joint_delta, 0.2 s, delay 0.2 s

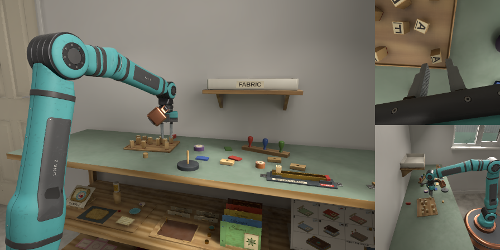R joints 13 9 98 0 73 150, 722 -158 875, 0 0 -100, 29 -96 0, 30. Base. Camera -366 -519 1163, 95 22 -20, 23 -97 -1

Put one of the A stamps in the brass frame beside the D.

R500503508503489499500 B500500500
